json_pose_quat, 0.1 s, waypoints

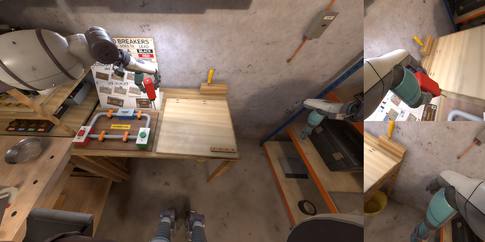R 498 -485 1060, 0 0 -100, 100 1 0, 119, tips 21 -14 152, 30 130 154, 6 130 155. L 605 219 1116, 8 7 -99, -67 74 0, 37, tips 22 -30 153, 33 -85 154, 8 -89 154. Base. Head 6 54. Camera 128 7 1517, 58 6 -81, 10 -100 0
{"right": {"position": [0.498, -0.485, 1.060], "rotation": [0.000, 0.704, 0.710, 0.001], "gripper": 0.119, "thumb": [0.021, -0.014, 0.152], "index": [0.030, 0.130, 0.154], "middle": [0.006, 0.130, 0.155]}, "left": {"position": [0.605, 0.219, 1.116], "rotation": [0.048, -0.360, 0.932, 0.019], "gripper": 0.037, "thumb": [0.022, -0.030, 0.153], "index": [0.033, -0.085, 0.154], "middle": [0.008, -0.089, 0.154]}, "base": [0.000, 0.000, 0.000], "head": [0.099, 0.950]}

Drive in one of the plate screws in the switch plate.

{"right": {"position": [0.499, -0.485, 1.061], "rotation": [-0.002, 0.704, 0.710, -0.003]}, "left": {"position": [0.593, 0.252, 1.119], "rotation": [0.044, -0.375, 0.926, 0.018], "gripper": 0.022, "thumb": [0.025, -0.070, 0.139], "index": [0.031, -0.064, 0.148], "middle": [0.008, -0.071, 0.147]}, "base": [0.000, -0.001, 0.000], "head": [0.102, 0.949]}
